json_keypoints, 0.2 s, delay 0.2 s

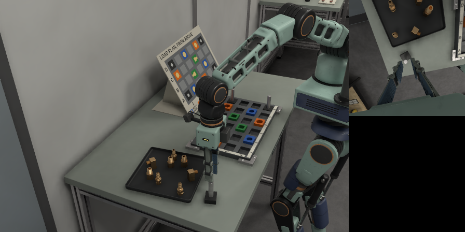R 112 650 112, 0 -2 -100, 31 -95 2, 29. Base. Camera -430 1372 871, 59 -62 -53, -74 -67 -4
{"arm": {"points": [112.2, 651.9, 232.4, 104.4, 672.8, 112.0, 119.6, 626.8, 112.8]}, "base": [0.0, 0.0, 0.000]}

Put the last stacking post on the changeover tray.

{"arm": {"points": [111.6, 654.2, 227.1, 104.2, 676.0, 106.8, 119.3, 629.9, 107.3]}, "base": [-0.1, 0.2, 0.000]}
